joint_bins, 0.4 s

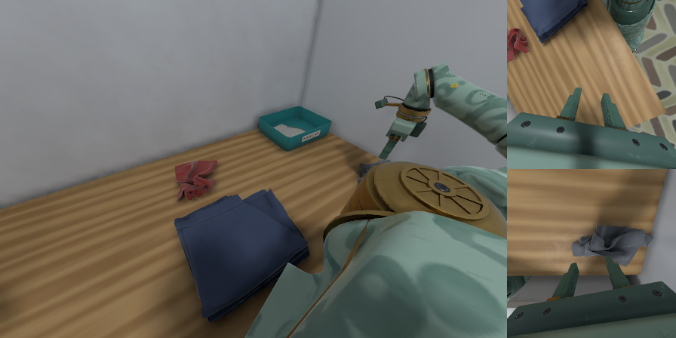R joints 105 134 -83 93 -133 121 -76, 102 -699 925, -1 -1 -100, -12 -99 1, 49. L joints 121 55 -89 104 -96 110 -138, 480 213 1032, -8 -33 -94, -43 86 -27, 37. Torso joints 218. Base. Head -52 42. Camera 171 -66 1258, 46 -59 -67, -79 -61 0

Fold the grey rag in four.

122 127 121 103 138 111 66 113 127 128 128 128 128 128 128 86 129 128 128 128 128 128
